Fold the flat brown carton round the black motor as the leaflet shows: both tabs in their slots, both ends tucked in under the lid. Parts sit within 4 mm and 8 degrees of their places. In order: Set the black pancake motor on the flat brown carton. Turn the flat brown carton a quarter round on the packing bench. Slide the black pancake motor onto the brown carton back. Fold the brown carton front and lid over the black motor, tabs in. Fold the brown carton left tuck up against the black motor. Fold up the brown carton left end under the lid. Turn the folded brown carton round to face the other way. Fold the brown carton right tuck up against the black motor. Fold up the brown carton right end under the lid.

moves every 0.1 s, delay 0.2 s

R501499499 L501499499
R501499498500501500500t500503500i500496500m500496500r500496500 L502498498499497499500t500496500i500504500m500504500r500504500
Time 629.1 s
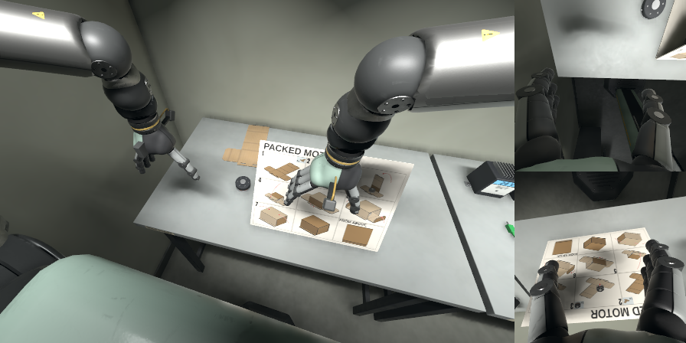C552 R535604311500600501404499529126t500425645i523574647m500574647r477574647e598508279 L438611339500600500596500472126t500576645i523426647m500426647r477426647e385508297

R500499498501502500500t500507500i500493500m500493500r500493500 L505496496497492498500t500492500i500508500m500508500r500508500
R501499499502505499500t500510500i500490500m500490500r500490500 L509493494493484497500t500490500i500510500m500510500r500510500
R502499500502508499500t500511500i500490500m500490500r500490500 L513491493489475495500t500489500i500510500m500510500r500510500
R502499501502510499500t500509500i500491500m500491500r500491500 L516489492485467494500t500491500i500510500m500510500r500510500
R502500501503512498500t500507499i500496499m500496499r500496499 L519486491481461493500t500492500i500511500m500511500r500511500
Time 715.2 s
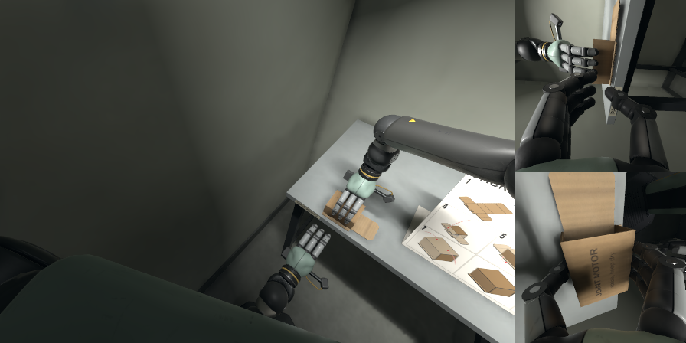C552 R575661338477595477432468434085t500446644i523549646m500549647r477549646e604559289 L548663312567505574497600496013t500516644i523486646m500486646r477486646e429638242

R500499506501540500500
R500498507501540500500
R501498507500539500500
R500498507500539500500e514509482
R499499506501537500500e512508484
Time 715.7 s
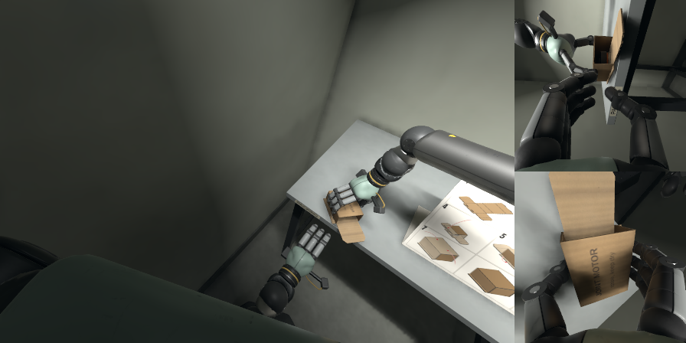C552 R576661341468595499405468497085t500446644i523549646m500549647r477549646e618566276 L548663312567505574497600496013t500516644i523486646m500486646r477486646e429638242

R498499505501535500500e509513485
R498500502500528500500 L500501501
R498501501500520500500 L502503503
R499502500501511500500 L505506506
R499503499501505500500 L506507507
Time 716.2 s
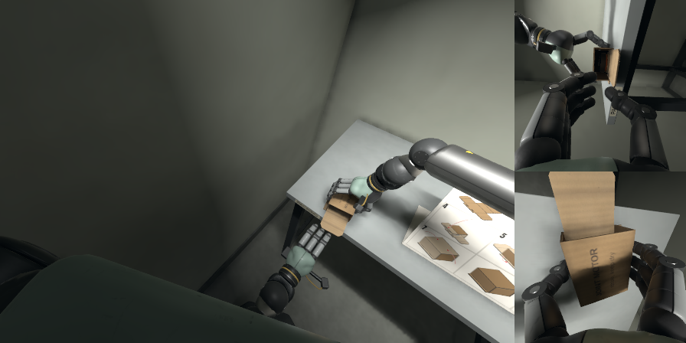C551 R576661345474595518423468555085t500446644i523549646m500549647r477549646e624572267 L548663312567505574497600496013t500516644i523486646m500486646r477486646e429638242

R499502499 L505506507
L503504505
L501502502
hold
hold
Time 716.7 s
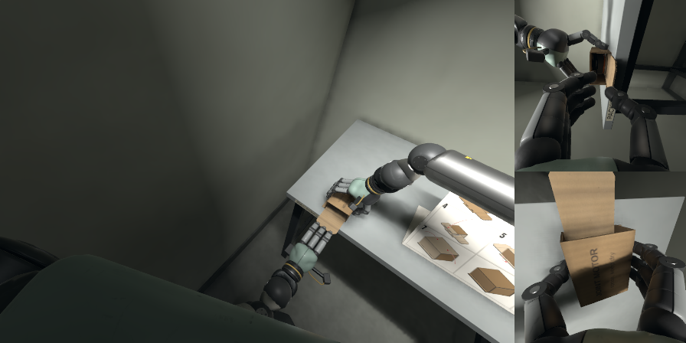C551 R576662345476595522429467563085t500446644i523549646m500549647r477549646e624573266 L551666316567505574497600496013t500516644i523486646m500486646r477486646e433639244

hold
L498498502499500501500
L497496504497500503500
L496493508493500506500
L495491512490500508500
L494490513490500509500
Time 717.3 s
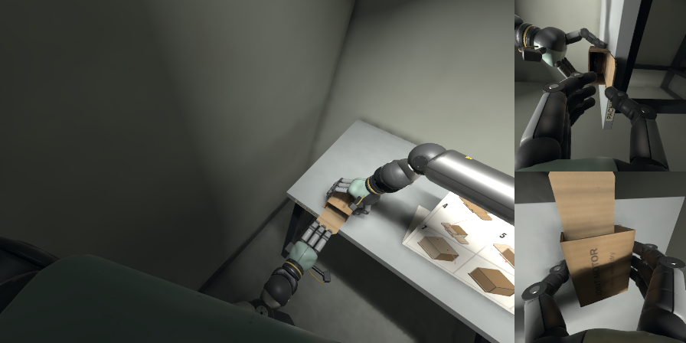C551 R576662345476595522429467563085t500446644i523549646m500549647r477549646e624573266 L551666317567508574495600494013t500516644i523486646m500486646r477486646e432639245

L495490513490500509500
L496492509492500507500
L497494505495500505500
Rt500533497i500483500m500483499 L498497502
hold
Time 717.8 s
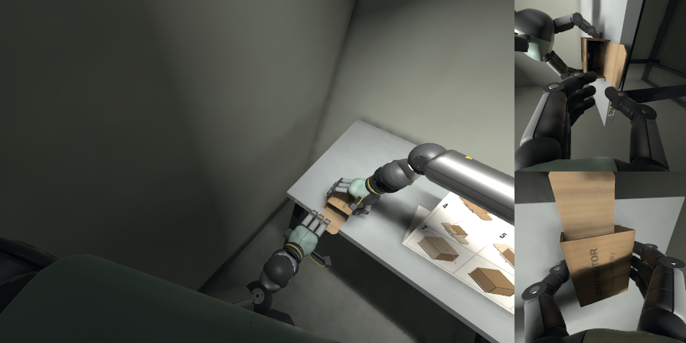C551 R576662345476595522429467563085t500446644i523549646m500549647r477549646e624573266 L549662323564531570480595477013t500516644i523486646m500486646r477486646e430638248

hold
hold
R499502498 L500501497501500498500
R499503498 L501504493503500497500
R499504498 L503509489506500495500
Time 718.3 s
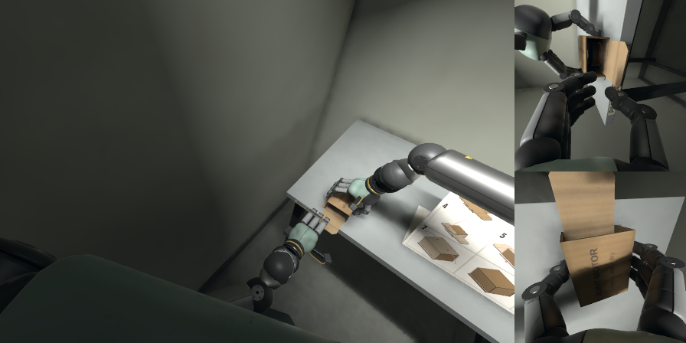C551 R576662345476595522429468563085t500446644i523549646m500549647r477549646e624573266 L549662324564533570478594476013t500516644i523486646m500486646r477486646e431638248

R500505498 L504512486508500493500
L505514487509500492500
L505514489509500492500
L504514494508500493500
L503513499506500494500
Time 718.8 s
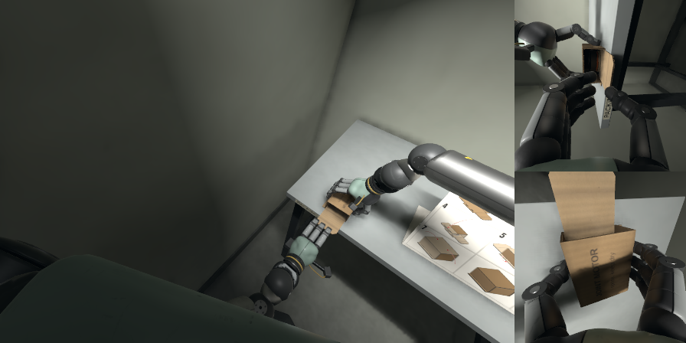C551 R577663345476595522429467563085t500446644i523550646m500549646r477549646e625573266 L552667318567516573489599488013t500516644i523486646m500486646r477486646e432639245

L503509502504500496500
L501506502503500498500
hold
hold
hold
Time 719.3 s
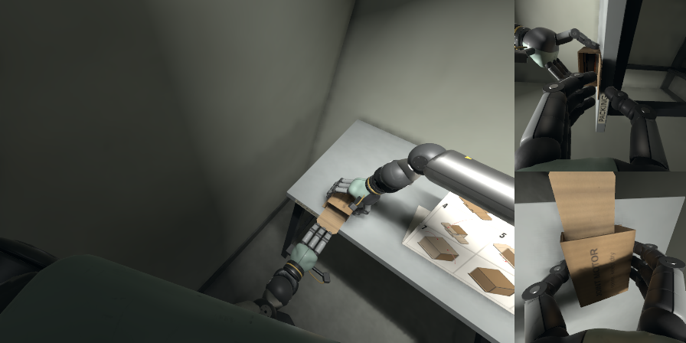C551 R577663345476595522429467563085t500446644i523550646m500549646r477549646e624573266 L553673318567505574497600497013t500516644i523486646m500486646r477486646e437639245

hold
Lt500492500i500511496m500508499r500512496
hold
Li500511496r500511496
Li500506498r500506498
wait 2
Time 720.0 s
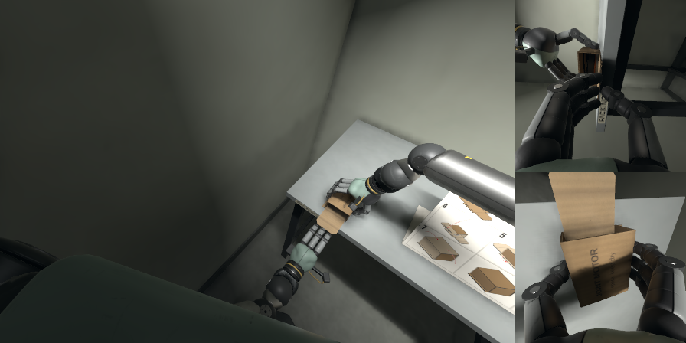C551 R577662345476595522429467563085t500446644i523550646m500549646r477549646e624573266 L553673318567505574497600497000t500510644i523496643m500493646r477496643e437639245

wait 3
L501499500
L502499502
L502500503
L502500503
L502500503
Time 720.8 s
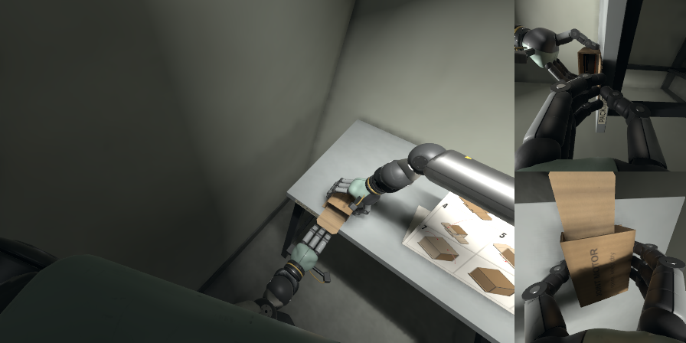C551 R577662345476595522429467563085t500446644i523550646m500549646r477549646e624573266 L554672318567505574497600497000t500509645i523499642m500493646r477499642e438639246

L502499503
L502499503
R499499500 L499499500m500502500r500499500
L499499499t500498499
R499499499 Lm500502499
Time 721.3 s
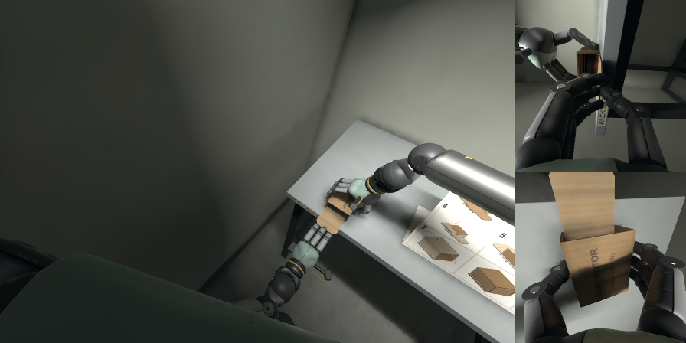C551 R577662346476595522429468563085t500446644i523550646m500549646r477549646e625573266 L555673320567505574496600497000t500509644i523499641m500493646r477500642e439639246

hold
Lm500502499
Lm500502499
R499500499
R499501499 L499497500t500499500m500501499
R499503499 L500494501499500500500
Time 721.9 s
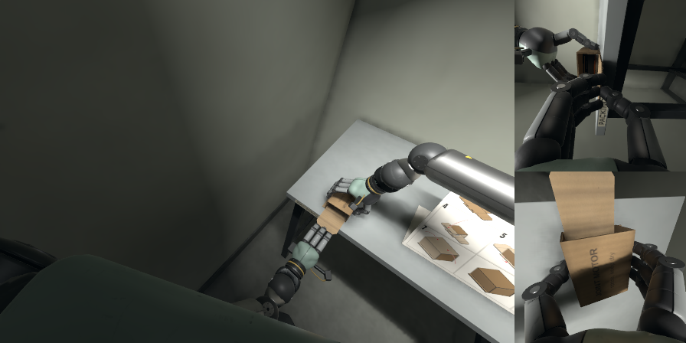C552 R576662345476595522429468563085t500446644i523549646m500549646r477549646e624573266 L555673319567505574497600497000t500508644i523499642m500494645r477499642e438639246

R499504499 L501491503m500499500
R499505498 L502490504498500501500
R499506498 L504490506497500502500
L505490507496500503500
L507490508496500504500m500500501r500500501
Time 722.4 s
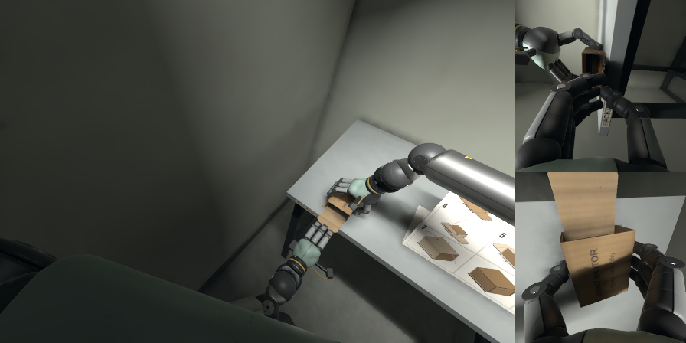C551 R577663346476595522429467563085t500446644i523549646m500549646r477549646e624573266 L555669320567508574495600494000t500508644i523499641m500494645r477499641e438639247

L508491510495500505500r500500502
L509492511493500506500i500499502
L509493512493500506500i500498503
L509494511493500506500i500499501
L507496508492500507500
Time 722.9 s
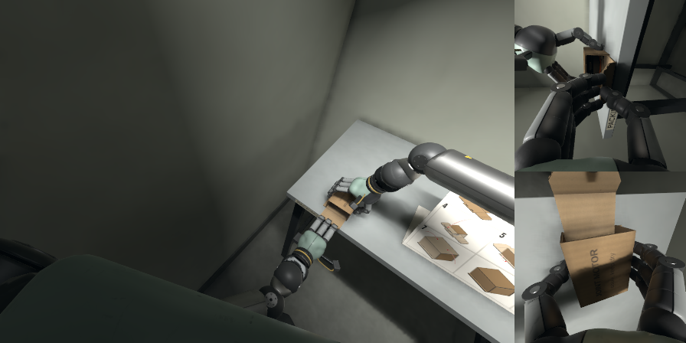C551 R578663346477595523430468563085t500446644i523549646m500549646r477549646e624573267 L558665323566521572486598484000t500508644i523499642m500493646r477499642e439639248

L505499506493500506500i500501498r500502497
L502503503495500504500t500501500r500501498
L499506500497500502500i500501499
L498505499499500501500
L499502499
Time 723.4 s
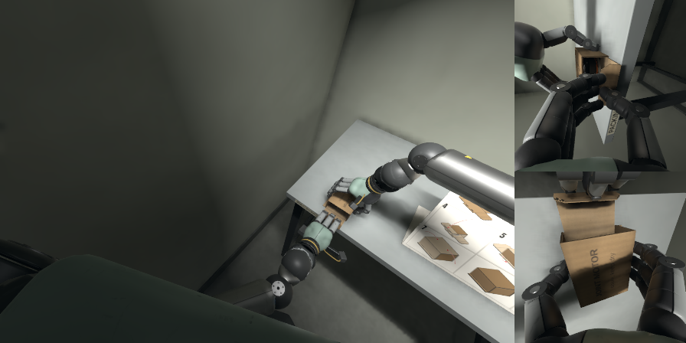C551 R577663346477595522429468563085t500446644i523549646m500549646r477549646e624573266 L560665326563535569477594474000t500507644i523499642m500492646r477500641e443639249

Lt500502501m500503498
R499498499500500500500 L499499500m500505497
Lm500507496
Lm500509495
L499500500t500501501m500510495
